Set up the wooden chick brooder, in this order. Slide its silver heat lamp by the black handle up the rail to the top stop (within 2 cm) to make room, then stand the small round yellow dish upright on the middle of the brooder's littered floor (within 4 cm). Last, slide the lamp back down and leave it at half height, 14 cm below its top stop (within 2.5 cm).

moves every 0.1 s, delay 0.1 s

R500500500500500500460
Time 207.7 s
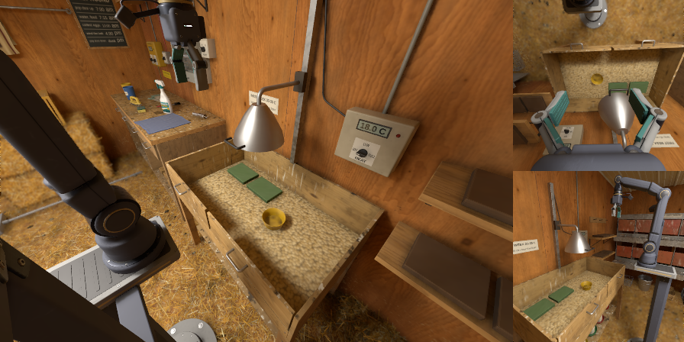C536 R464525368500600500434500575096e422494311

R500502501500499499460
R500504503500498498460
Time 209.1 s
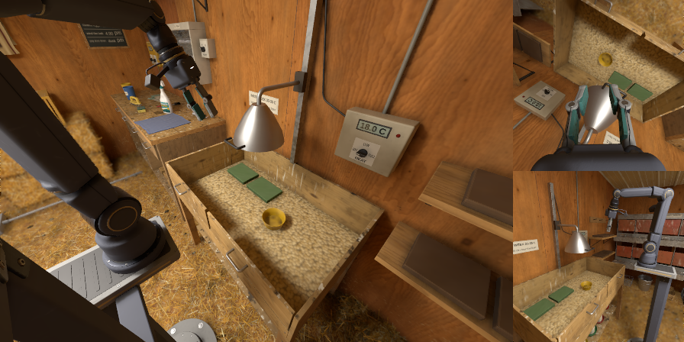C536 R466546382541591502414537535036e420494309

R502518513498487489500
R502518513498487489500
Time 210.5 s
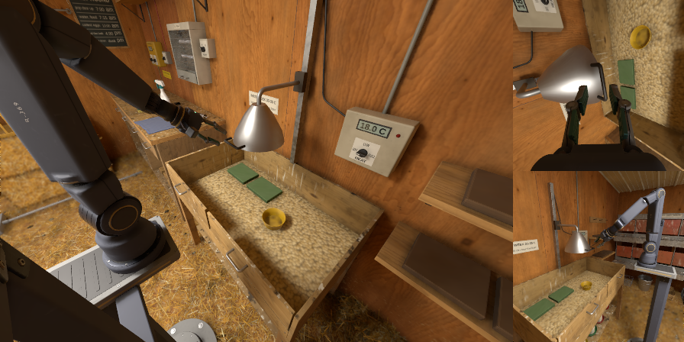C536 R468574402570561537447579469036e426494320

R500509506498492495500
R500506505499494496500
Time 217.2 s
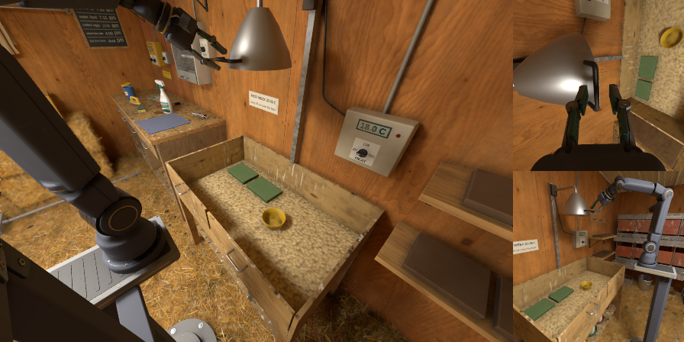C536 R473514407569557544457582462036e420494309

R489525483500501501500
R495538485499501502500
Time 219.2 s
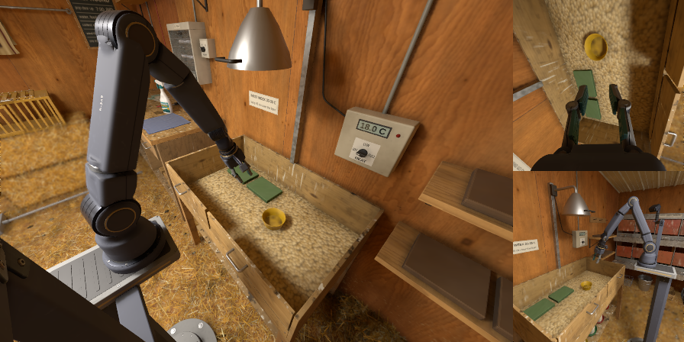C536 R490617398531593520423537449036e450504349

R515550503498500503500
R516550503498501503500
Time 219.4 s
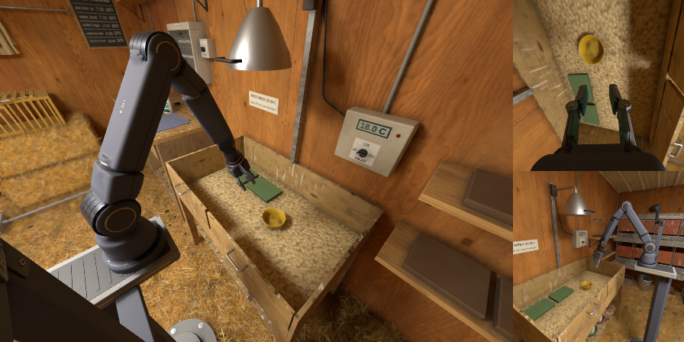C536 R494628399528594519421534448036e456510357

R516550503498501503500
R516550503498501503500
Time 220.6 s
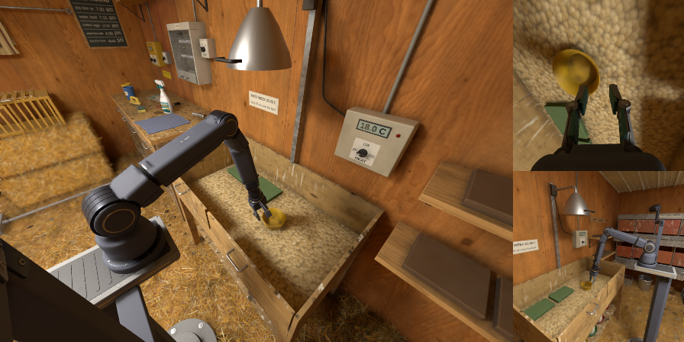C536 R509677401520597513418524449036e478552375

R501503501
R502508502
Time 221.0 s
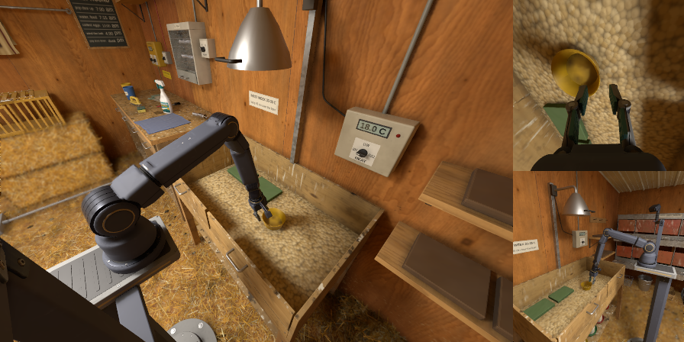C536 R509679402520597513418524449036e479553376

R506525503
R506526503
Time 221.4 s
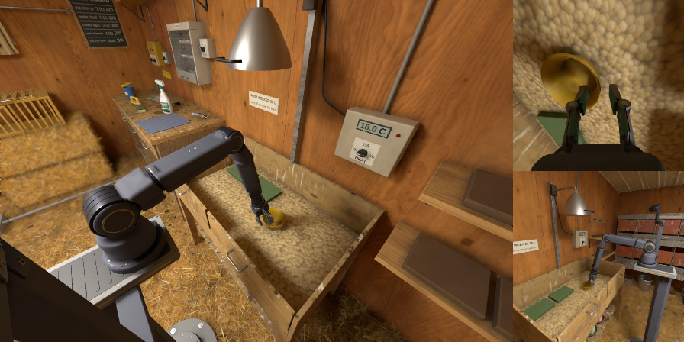C536 R512690403520597513418524449036e481564376

R504517503
R502510502
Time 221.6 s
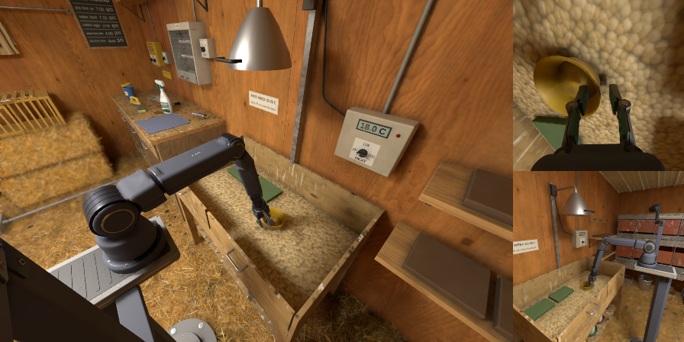C536 R513695404520597513418524449036e482570376

R501504501
hold
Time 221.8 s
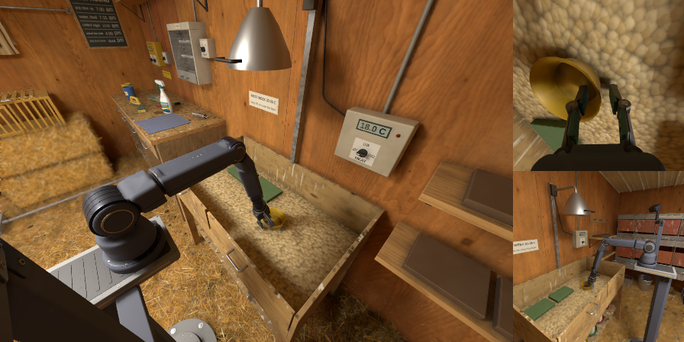C536 R513697404520597513418524449036e483572376

hold
R500500500500500500464
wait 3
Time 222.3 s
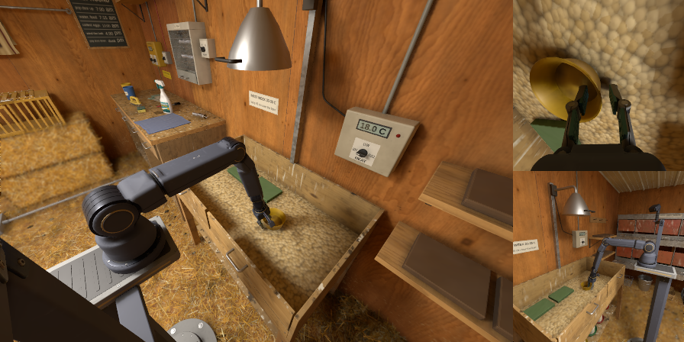C536 R514697404521597513418524449036e483572376

hold
hold
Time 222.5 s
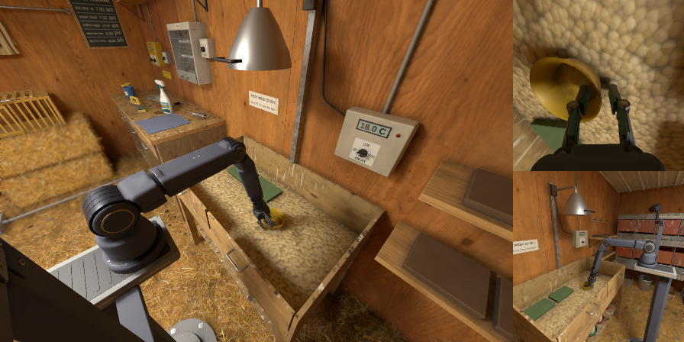C536 R513697404521597513418524449031e483572376

hold
hold
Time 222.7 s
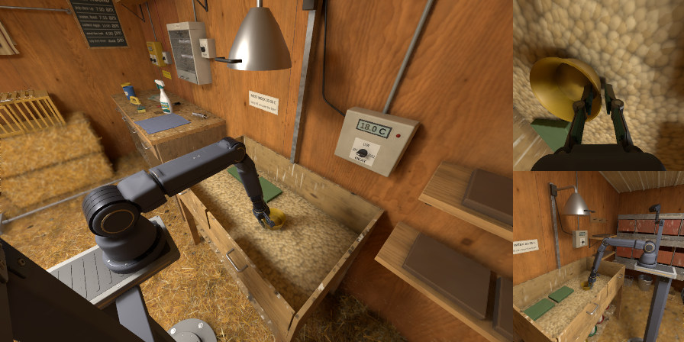C536 R513697404521597513418524449016e483572376

hold
hold
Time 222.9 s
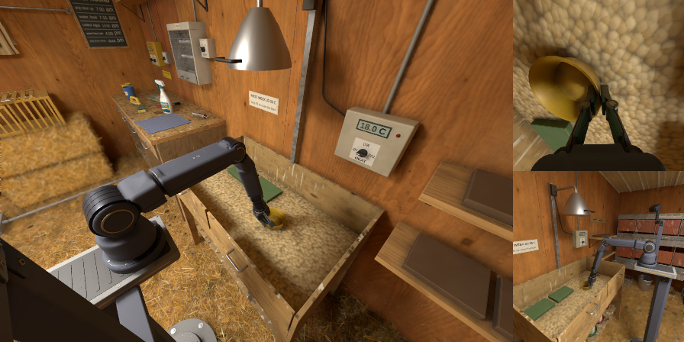C536 R513697404521597513418524449007e483572376

hold
hold
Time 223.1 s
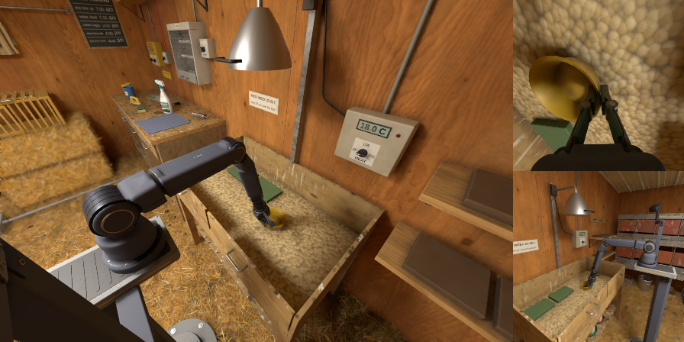C536 R514697404521597513418525449006e483572376

hold
hold
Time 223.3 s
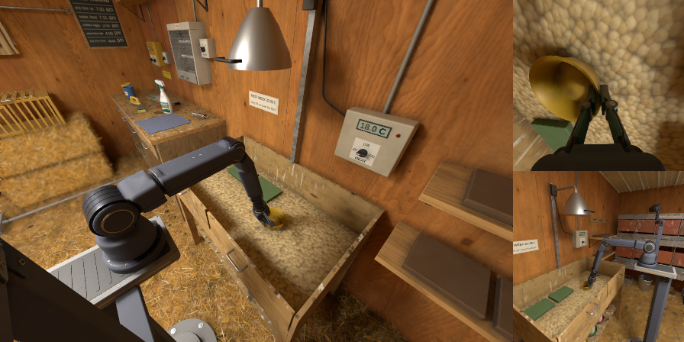C536 R514697404521597513418525449006e482572376

R498497500
R497491502
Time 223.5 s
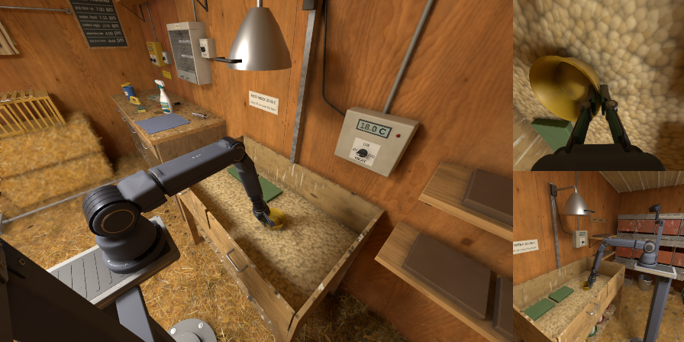C536 R513697404521597513418525449006e482572376

R496483505
R495478507
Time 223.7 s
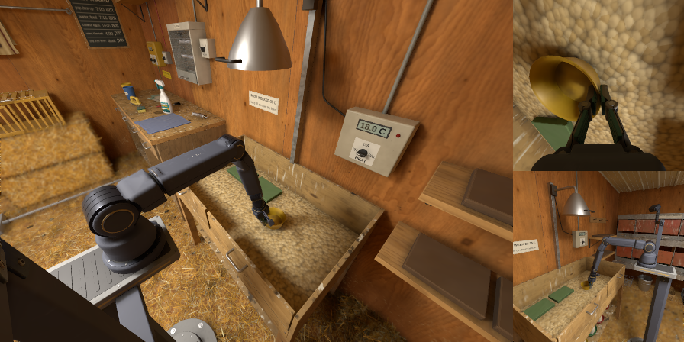C536 R513695405520597513418524449006e482571376

R495481505
R497487503
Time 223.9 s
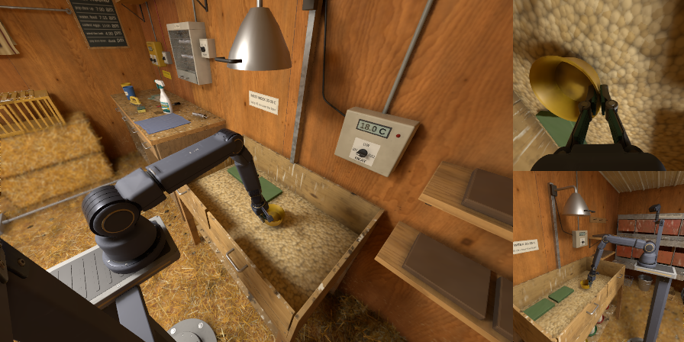C536 R511689406521597513418524449006e481566377

R499494502
hold
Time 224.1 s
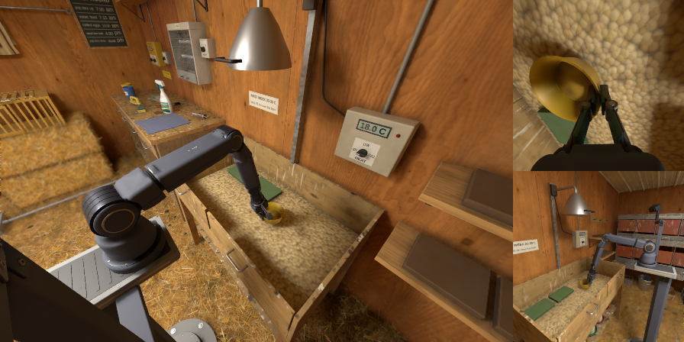C536 R511687407520597513418524449006e481563377

hold
R500500500
hold
R497500503
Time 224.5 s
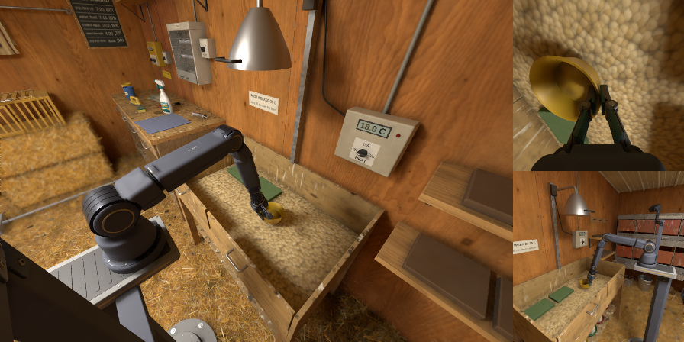C536 R511687407520597513418524449006e481563376

R493500508500499500500
R486500515500498500500
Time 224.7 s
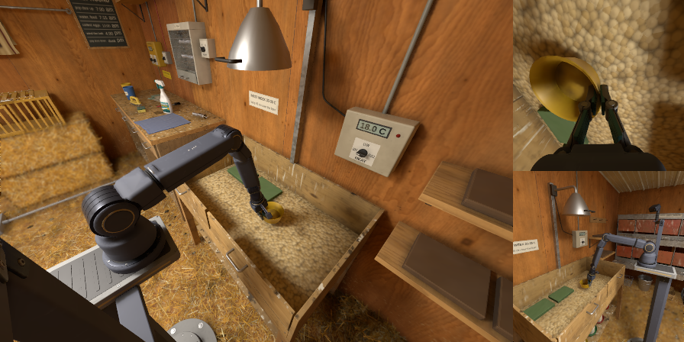C536 R510687408520597513418524449006e480563377

R480500522500498500500
R475500528500497500500
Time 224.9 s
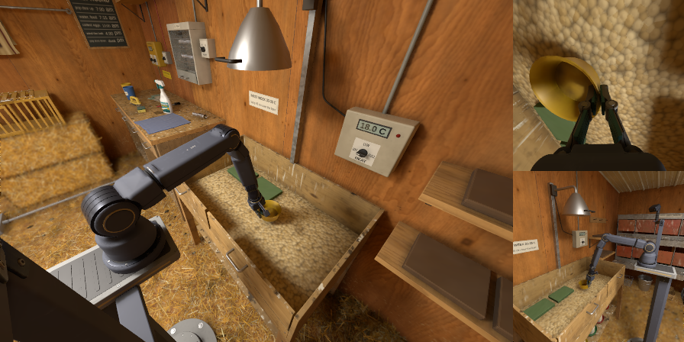C536 R506687412520597513419524447006e479563378

R473500530500497500500
R475505527501497500500
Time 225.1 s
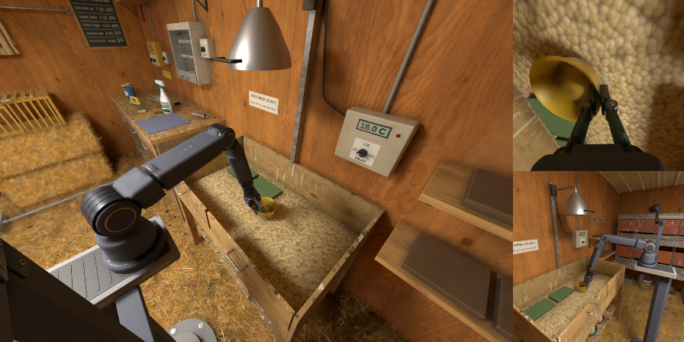C536 R501687418520597513420524445006e475564382

R481511520501497500500
R488517512
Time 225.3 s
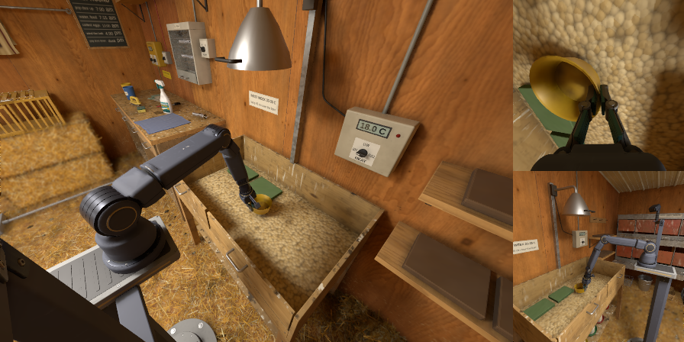C536 R495689423519597514421524444006e471566384

R494520507500499500500
R498517503
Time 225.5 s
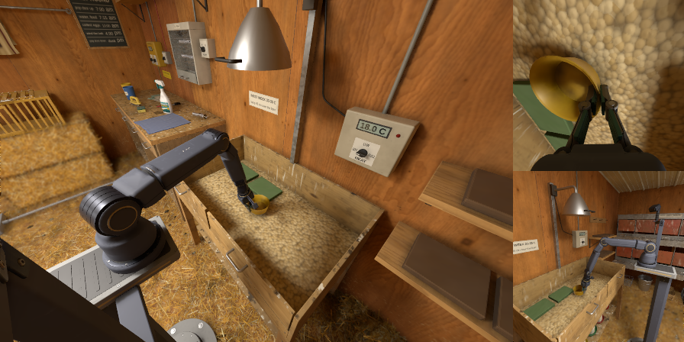C536 R493693426519597514422524443006e469570386

R499511501
R500505500
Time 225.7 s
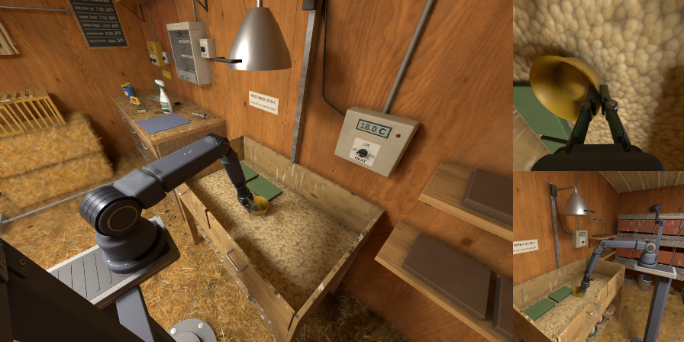C536 R493696426519597514422524442006e469574386

R500502499500499500500
hold
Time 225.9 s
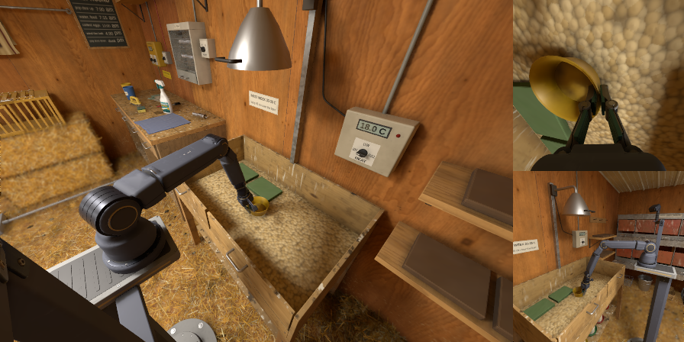C536 R493697426520597515422525443006e468575387

hold
R499501500499500501530
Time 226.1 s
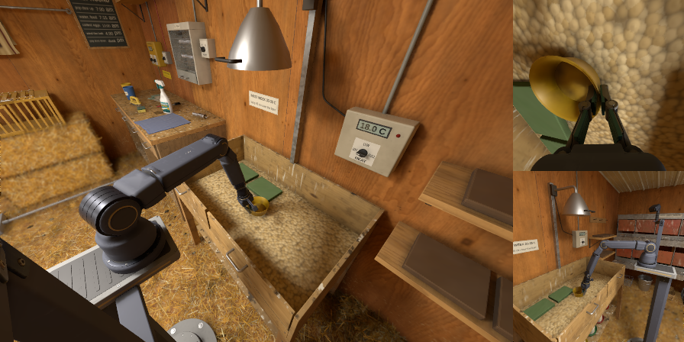C536 R493697426520597515422525442006e468575387

hold
hold
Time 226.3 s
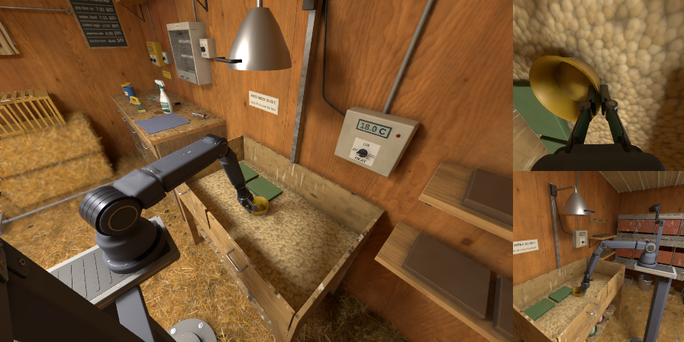C536 R493697426520597515422525442006e468575387

hold
hold
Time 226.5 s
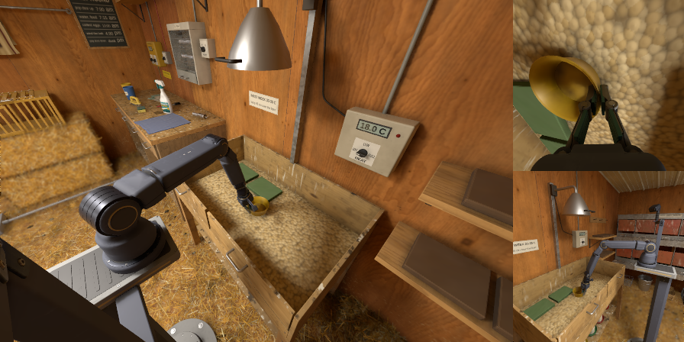C536 R493697426520597515422525442007e468575387

hold
hold
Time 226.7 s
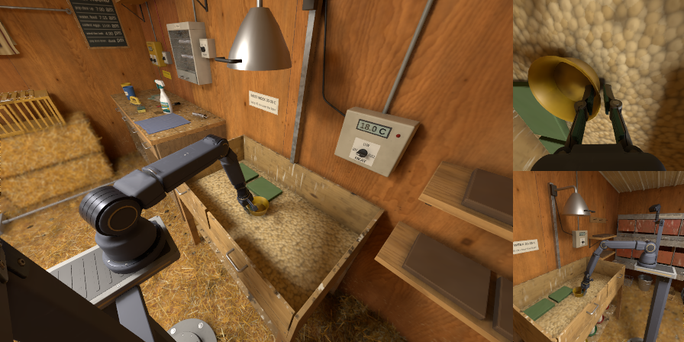C536 R493697426520597515422524442020e468575387

hold
R500500500
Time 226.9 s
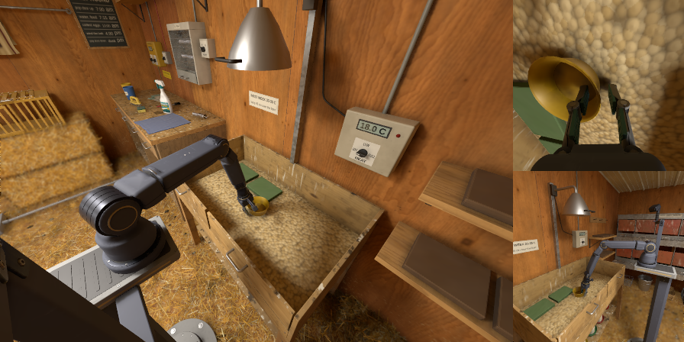C536 R493697426519597514422524442036e468575387

hold
hold
R499495499
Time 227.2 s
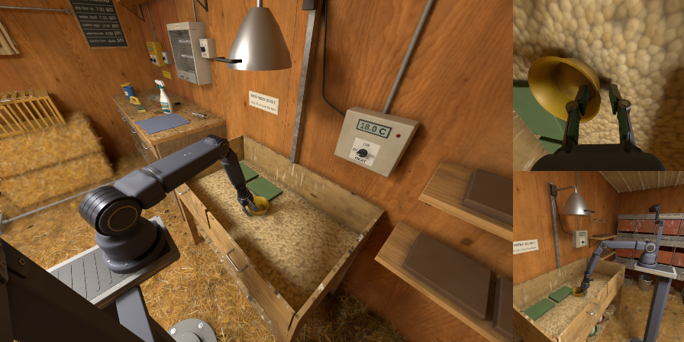C536 R493697426519597514422524442036e468575386

R498489498
R496480497
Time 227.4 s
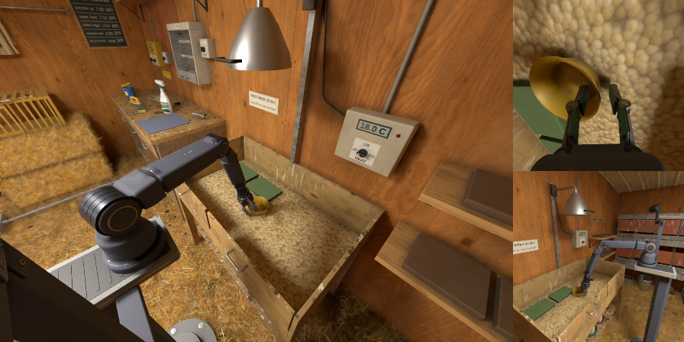C536 R493695426519597514422524442036e468574387

R494470496500500499500
R492460494501500498500
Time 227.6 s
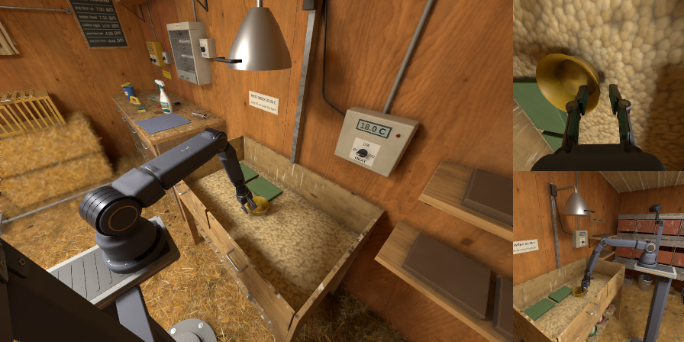C536 R492690425520597515422524442036e467570387

R491453492501500498500
R490450492501500498500
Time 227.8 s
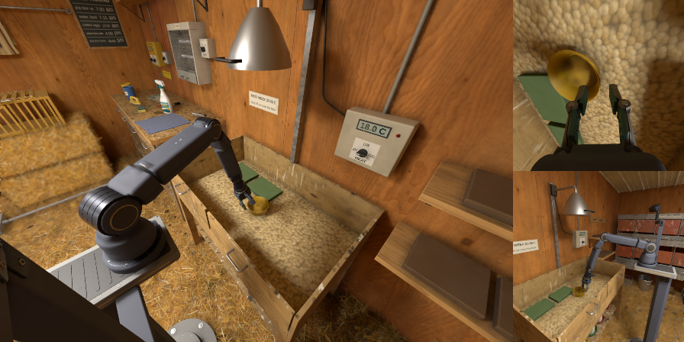C536 R490681424521596516423526442036e463561388

R490449492501500497500
R490449492501500497500
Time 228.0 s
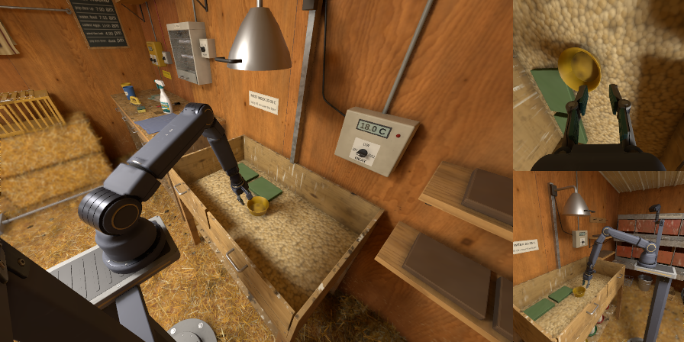C536 R487669422523596517423528443036e459549387

R490449491501500497500
R490449491501500496500
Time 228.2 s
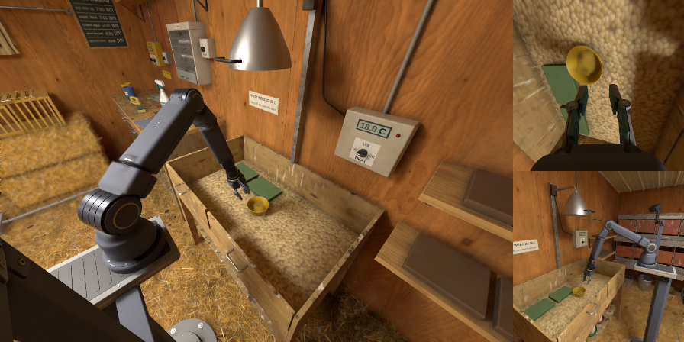C536 R485658420525595518424531443036e454539385

R490449492502500496500
R490449492502500496500
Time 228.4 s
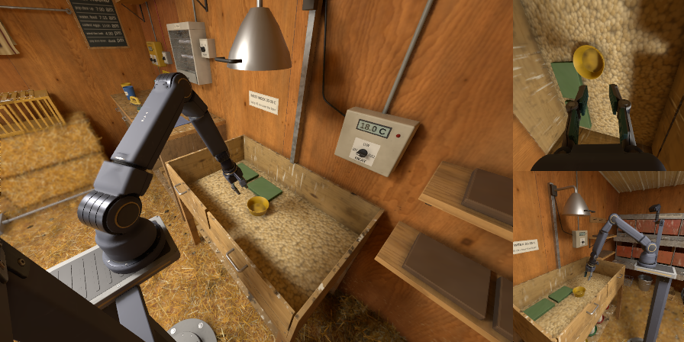C536 R483647418528594520425534443036e448529380

R490449491502500495500
R491449491502500495500
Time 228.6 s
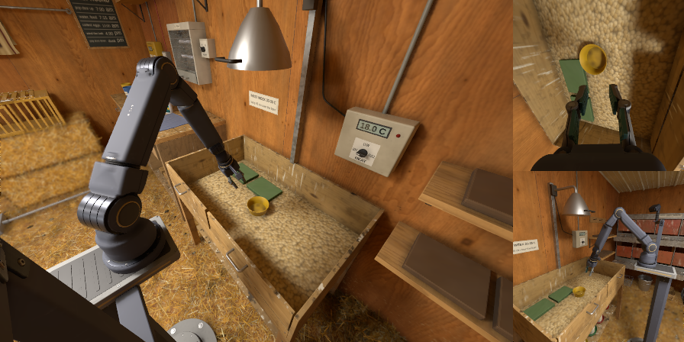C536 R481635416531593522426538444036e443520374

R491449492502500495500
R490449492503500494500
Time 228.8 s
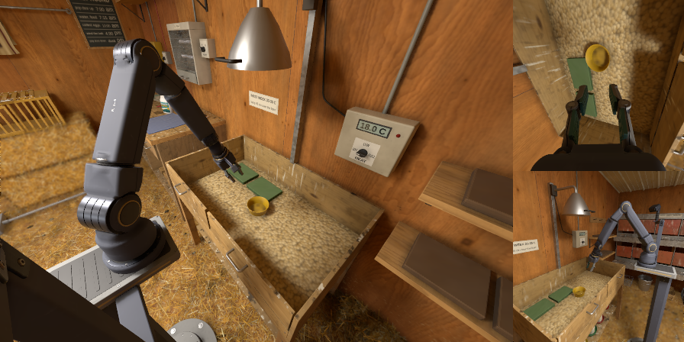C536 R479624414535591523428542445036e439512367

R490449492503500493500
R491448492503500493500
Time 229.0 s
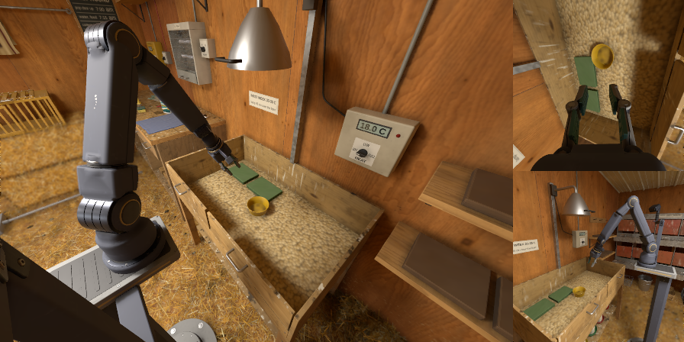C536 R476613412539588526430546446036e434505358

R491448492503500493500
R491448492504500493500
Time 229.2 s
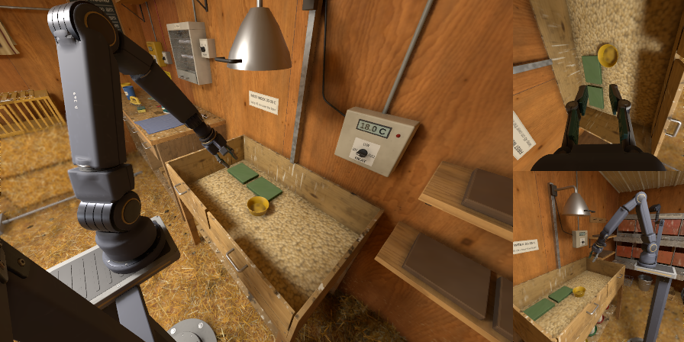C536 R474601410543586528432551447036e431500348

R491448492505500492500
R491448492505500491500
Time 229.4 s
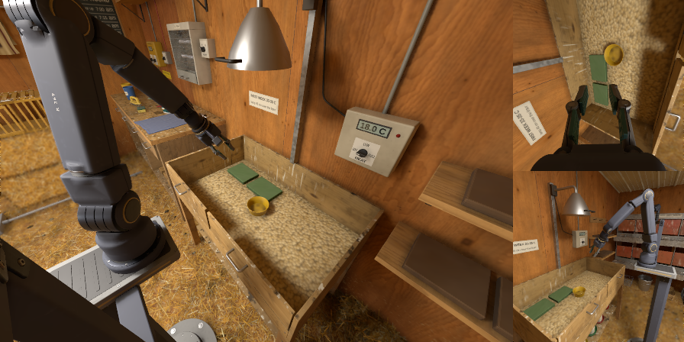C536 R472590408547582531435557449036e429496338

R491447493505500490500
R491447493505500490500
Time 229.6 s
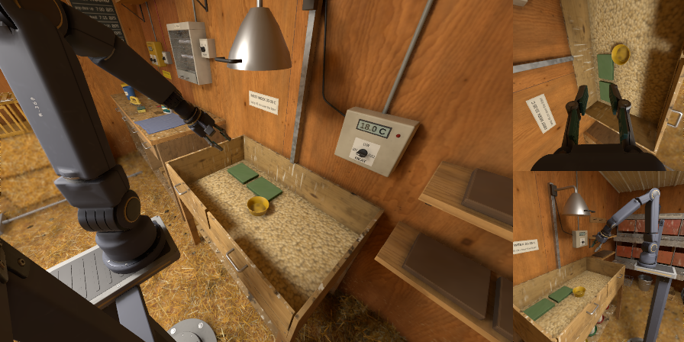C536 R470579406553578534439563451036e428494327

R491447493505500490500
R492446494505500491500
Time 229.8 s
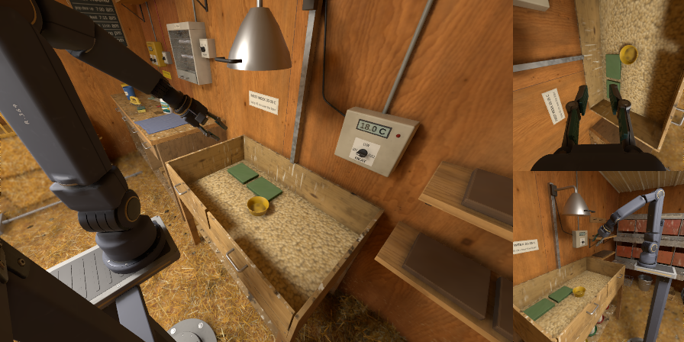C536 R468567404558572538444569454036e429494318

R493446495505500491500e497502472
R495446495505501492500
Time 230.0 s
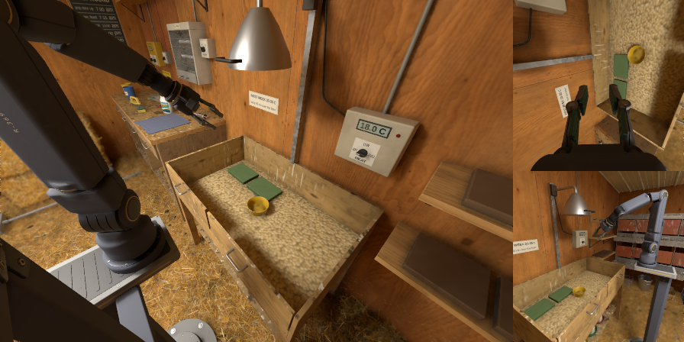C536 R466556403562567540448574457036e429494311

R496445496504501493500
R498445499503500494500
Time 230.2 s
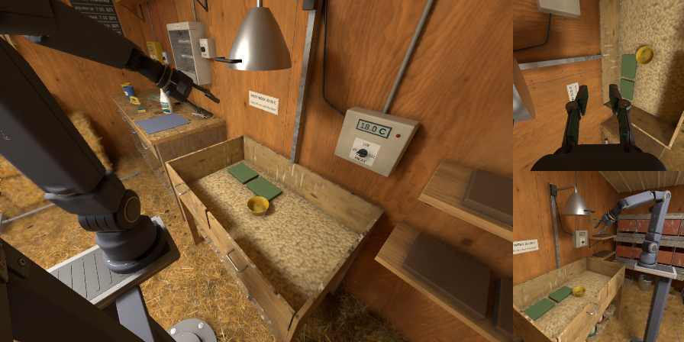C536 R465544402566562542452578460036e428495305

R501446501502500496500
R504449503501500497500
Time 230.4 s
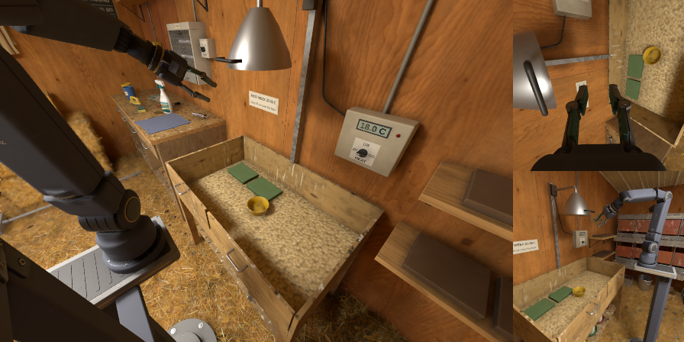C536 R465532402568559544455581461036e428495302

R508454506
R513466509
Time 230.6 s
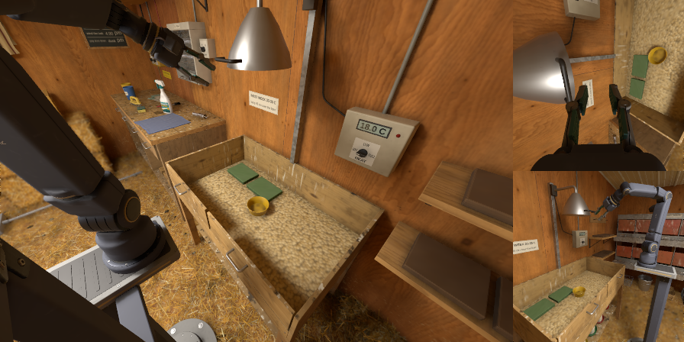C536 R466521402569558544456581462036e428495302

R517479512
R521492514
